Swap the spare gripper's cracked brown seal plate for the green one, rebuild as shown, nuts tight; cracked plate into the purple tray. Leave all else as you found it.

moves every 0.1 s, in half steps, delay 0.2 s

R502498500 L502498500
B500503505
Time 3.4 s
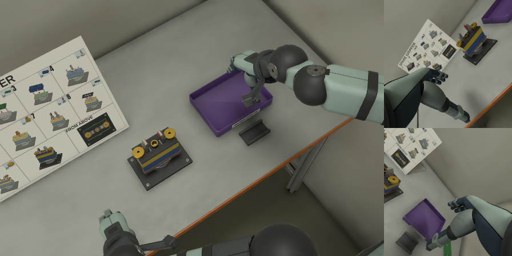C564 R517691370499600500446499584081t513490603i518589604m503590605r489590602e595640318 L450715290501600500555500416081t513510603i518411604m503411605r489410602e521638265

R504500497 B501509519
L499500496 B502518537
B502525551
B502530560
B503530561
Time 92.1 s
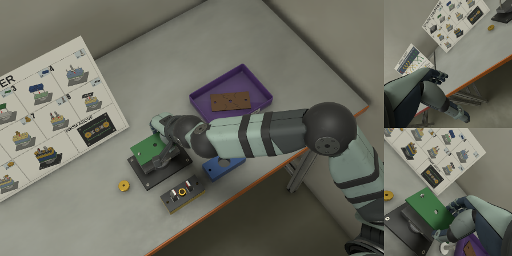C564 R467729353493600496444499583053t513506604i517572605m503572605r489572603e547652320 L427715240501600500576500435081t513510603i518411604m503411605r489410602e501638236

R504544497e484524515
R504538499e485522510
R504528499e487518508
R504518497t499512500i500493500m500496500r501498500e491512506
Rt500504500i500498500m500498500r500499500e492508503
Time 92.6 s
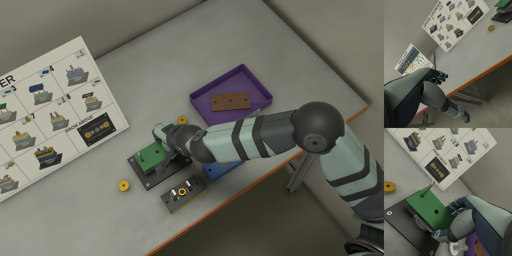C564 R467741353493600496444499583053t513506604i517572605m503572605r489572603e544657323 L427715240501600500576500435081t513510603i518411604m503411605r489410602e501638236

Rt500499500i500501500m500501500r500501500
hold
Rt500499500m500501500r500501500
Rt500499500i500501500r500501500
Rt500497500i500503500m500503500r500503500
Rt500495500i500505500m500506500r500505500
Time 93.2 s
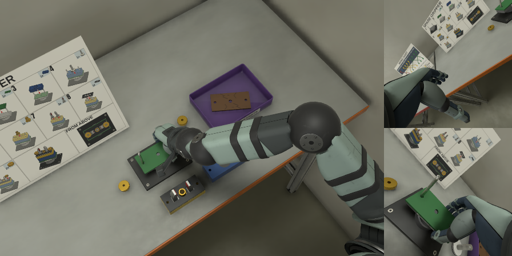C564 R467742353493600496444499583058t513504605i517575605m503574605r489574603e544658324 L427715240501600500576500435081t513510603i518411604m503411605r489410602e501638236

Rm500505500
Ri500502500m500502500
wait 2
R502482500t500504500i500496500m500497500r500497500
R504462499t500502500i500499500m500499500
R508432499t500508501i500496501m500498500
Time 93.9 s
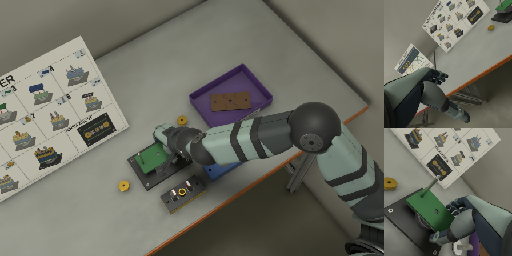C564 R467742353493600496444499583067t513500605i517579605m503579605r489579603e544657323 L427715240501600500576500435081t513510603i518411604m503411605r489410602e501638236

R518410497502500498500t500502500i500498500m500498500
R541416493502502498500t500503500m500499500r500499500
R565440488502502498500t500507500i500496500m500498500
R585478485501502496500t500499500i501500500m500500499
R594516483503502495500i500501500m500499500
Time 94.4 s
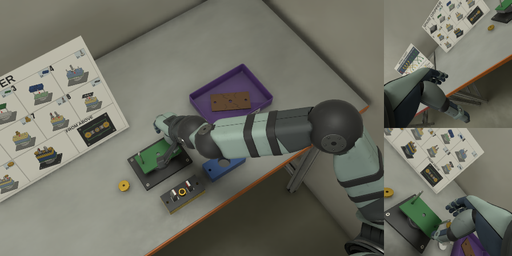C564 R473723352494600497444499583057t513505605i517574605m503576605r489576602e555646319 L427715240501600500576500435081t513510603i518411604m503411605r489410602e501638236

R595550485503502495500m500499500
R589572484501500496500
R580578483501500496500
R573574486501502496500
R551556490e496516523
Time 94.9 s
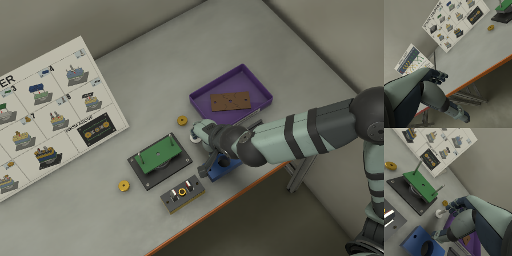C564 R497734348497600500445499583058t513504605i517575605m503575605r489575602e566643323 L427715240501600500576500435081t513510603i518411604m503411605r489410602e501638236

R527536494
R514518496
R504506497
hold
hold
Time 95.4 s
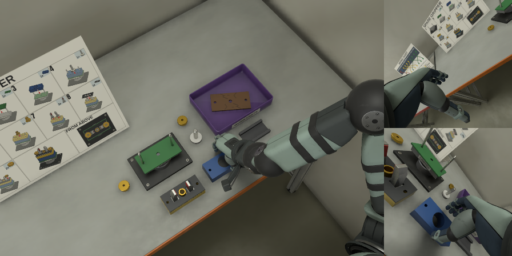C564 R507745346499600500446499584058t513504605i517575605m503575605r489575603e566645326 L427715240501600500576500435081t513510603i518411604m503411605r489410602e501638236

hold
R502512500
R502524498
R502524498
R502518500
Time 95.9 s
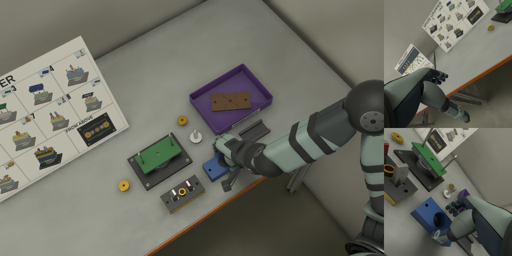C564 R507747346499600500446499584058t513504605i517575605m503575605r489575603e564646327 L427715240501600500576500435081t513510603i518411604m503411605r489410602e501638236

R502512500
R502504500502500500500
hold
R502498498i500499500m500498500r500499500
Rt500503500i500496500m500495500r500495500
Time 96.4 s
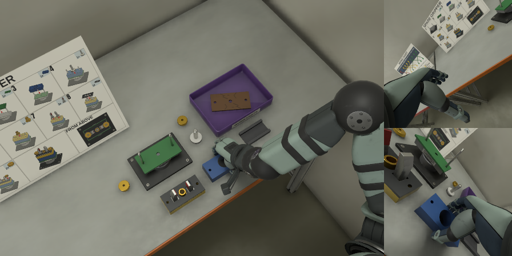C564 R507751346499600501446499584058t513504605i517575605m503575605r489575603e561648327 L427715240501600500576500435081t513510603i518411604m503411605r489410602e501638236

Rt500507500i500492500m500492500r500492500
Rt500510500i500490500m500495500r500490500
Rt500504500i500501500m500499500r500495500
Rt500503500i500499500m500499500r500499499
Rt500512498i500494499m500497499r501498499
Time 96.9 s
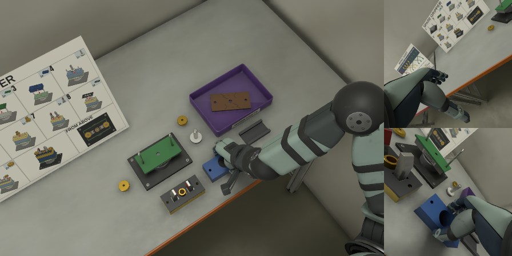C564 R507751346499600501446499584047t513509605i517568606m503569605r489567603e561648327 L427715240501600500576500435081t513510603i518411604m503411605r489410602e501638236

Rt501520497i500489499m500494499r501497499
hold
Rt501522496i500487498m500491499
hold
Ri500487498r500497500
hold
R502496498
R498480498
R488460500
R462434504
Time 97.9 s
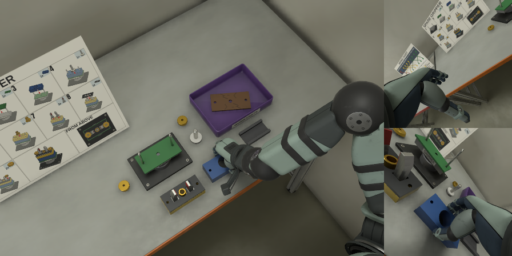C564 R507750346499600500446499584045t513510605i518567605m503567605r489567602e562647327 L427715240501600500576500435081t513510603i518411604m503411605r489410602e501638236

R438414506
R422402506500498500500
R416402507
R412410508
R410422508500498500500
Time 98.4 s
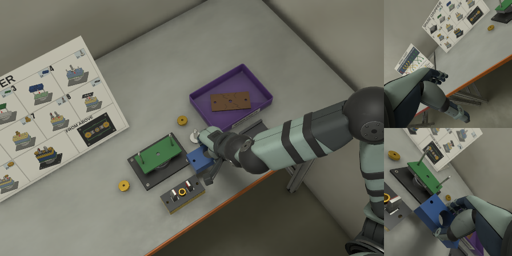C564 R492730348499600500445499583045t514510605i518567605m503567605r489567602e562642318 L427715240501600500576500435081t513510603i518411604m503411605r489410602e501638236

R402434509
R400448510500498502500
R424486506
R456518505
R482522503
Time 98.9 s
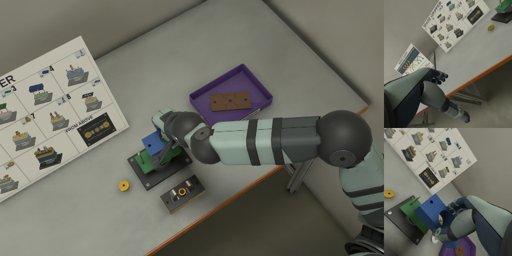C564 R466713350500600500444500583045t514510605i518568605m503567605r489567602e545649311 L426715240501600500576500435081t513510603i518411604m503411605r489410602e501638236

R498512502
R504506501
R504504499
R504502499
hold
